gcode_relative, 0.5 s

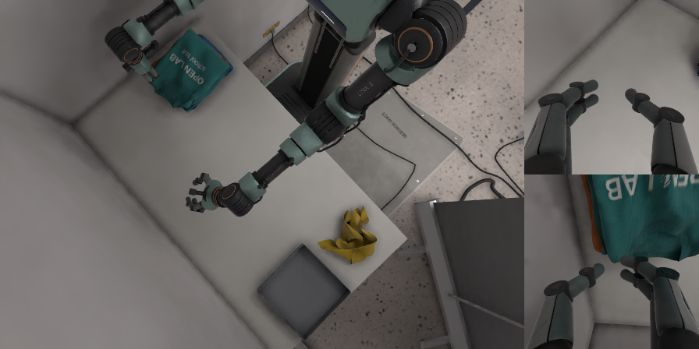R 475 -334 129, -3 -8 -100, -1 100 -8, 21, tips 0 -19 144, 12 20 145, -12 20 145. L 622 80 154, 37 -52 -77, -81 -58 0, 38, tips 0 28 146, 12 -27 146, -12 -27 147. Base. Camera 512 272 1322, -7 -7 -99, -74 67 0

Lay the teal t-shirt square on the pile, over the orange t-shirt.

T1 G91 G1 X4.6 Y-0.5 Z-27.9 A3.0 B0.5 C3.2 S27.3
T1 M100 (thumb) 0.0 -16.0 7.4
T1 M100 (index) 0.0 11.6 4.3
T1 M100 (middle) 0.0 11.6 4.3
T2 G91 G1 X0.0 Y0.0 Z0.0 A0.0 B0.0 C0.0 S38.2
